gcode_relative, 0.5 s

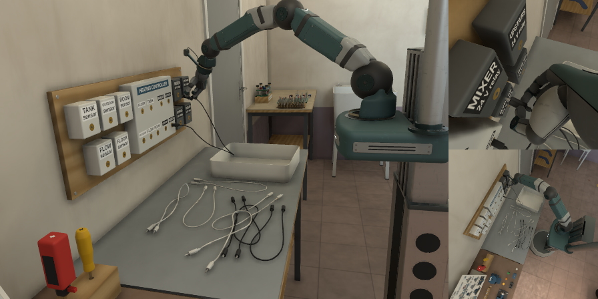R 751 -255 351, 53 43 -73, 2 -87 -49, 2, tips 18 34 106, 18 57 108, 7 45 63. Base. Camera 173 1136 566, 28 -92 -28, -96 -28 -5

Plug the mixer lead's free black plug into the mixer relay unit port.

G91 G1 X9.9 Y-0.3 Z4.2 A0.8 B2.4 C1.1 S0.0
